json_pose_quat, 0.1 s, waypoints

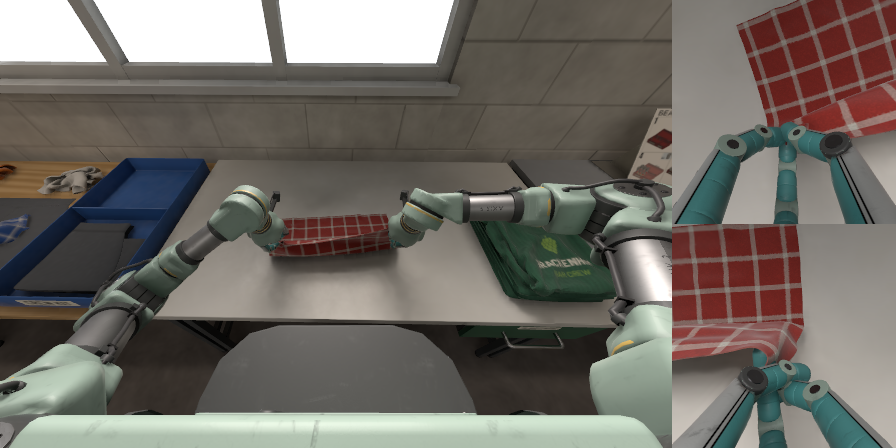R 517 -181 928, 39 0 -92, -46 -87 -20, 31, tips 0 19 134, -29 1 127, 5 -22 131. L 516 182 928, 39 0 -92, 23 -97 10, 0, tips 0 4 146, 1 -5 144, -13 -3 148. Base. Head 0 49. Camera 105 0 1467, 66 0 -75, 0 -100 0
{"right": {"position": [0.517, -0.181, 0.928], "rotation": [0.053, -0.947, 0.252, -0.194], "gripper": 0.031, "thumb": [0.000, 0.019, 0.134], "index": [-0.029, 0.001, 0.127], "middle": [0.005, -0.022, 0.131]}, "left": {"position": [0.516, 0.182, 0.928], "rotation": [0.025, 0.972, 0.124, 0.198], "gripper": 0.000, "thumb": [0.000, 0.004, 0.146], "index": [0.001, -0.005, 0.144], "middle": [-0.013, -0.003, 0.148]}, "base": [0.000, 0.000, 0.000], "head": [0.000, 0.850]}

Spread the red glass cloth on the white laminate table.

{"right": {"position": [0.452, -0.181, 0.876], "rotation": [0.044, -0.953, 0.254, -0.159], "gripper": 0.046, "thumb": [0.000, 0.027, 0.126], "index": [-0.030, -0.017, 0.117], "middle": [0.027, -0.015, 0.117]}, "left": {"position": [0.452, 0.182, 0.876], "rotation": [0.009, 0.985, 0.055, 0.161], "gripper": 0.050, "thumb": [0.000, -0.028, 0.120], "index": [-0.030, 0.017, 0.108], "middle": [0.031, 0.018, 0.106]}, "base": [0.000, -0.001, 0.000], "head": [0.008, 0.848]}
